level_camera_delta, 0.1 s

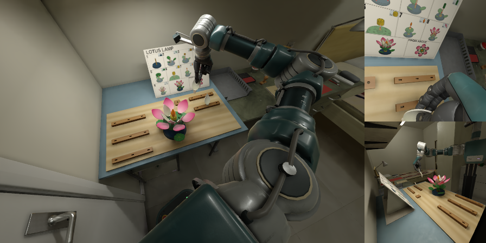R 74 381 513, -9 95 -28, 35 30 89, 0, tips 15 42 125, 23 54 125, 6 53 125, -10 41 57, -22 42 52. Base. Head -37 55. Camera 623, 0 82 57, 100 0 0

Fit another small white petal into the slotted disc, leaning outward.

R476483458501533499500t501515495i499494498m499492496r500502499l500500499 B500500500 E501500
